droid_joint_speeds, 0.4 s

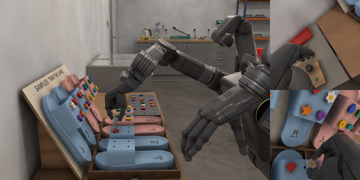R joints 134 7 -100 86 82 -96 104, 581 8 112, 0 1 -100, 87 -49 0, 8, tips 15 31 124, 15 64 125, 7 44 66, -10 42 59, -21 41 53. L joints 136 96 -68 123 99 -102 27, 358 419 185, 0 0 -100, -100 0 0, 96, tips 15 12 123, 21 -106 124, 4 -106 125, -13 -107 122, -28 -104 102. Torso joints 106. Base. Camera 530 909 432, -2 -97 -24, -100 2 0

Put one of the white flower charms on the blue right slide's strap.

[-0.04, -0.01, -0.02, 0.03, -0.02, 0.00, 0.06, 1.00, 0.000, 0.000, 0.000, 0.000, 0.000, 0.000, 0.000, -0.001, 0.003, 0.000, 0.000, 0.000, -0.001, 0.000, 0.002, 0.00, 0.00, 0.00, 0.00, 0.00, 0.00, 0.00, 0.00, 0.000, 0.000, 0.000, 0.000, 0.000, 0.000, 0.000, 0.000, 0.000, 0.000, 0.000, 0.000, 0.000, 0.000, 0.000, 0.000, 0.000, 0.000, 0.000]
